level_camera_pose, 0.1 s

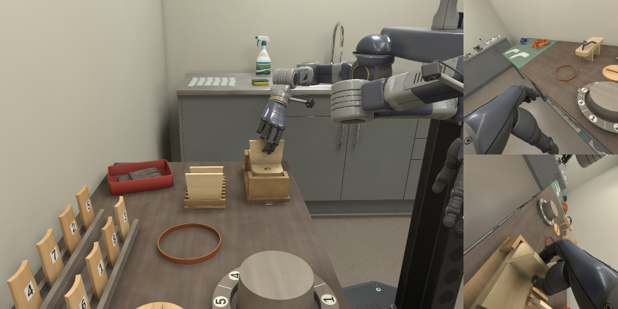R 109 396 1080, -38 92 -4, 1 -4 -100, 22, tips 15 28 124, 24 66 126, 6 65 125, -10 41 64, -22 40 58. L 330 275 505, -25 97 7, 30 1 95, 96, tips 15 12 123, 21 -106 124, 4 -106 125, -13 -107 122, -28 -104 102. Base. Camera 525, 0 36 93, 100 0 0
R527599520462592496501496400022t500500500i500500500m500500500r500500500l500500500 L583569376475597507530501595096t500500500i500500500m500500500r500500500l500500500 B500500500

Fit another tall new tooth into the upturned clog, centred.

R527596520462592496501496400022r500500501
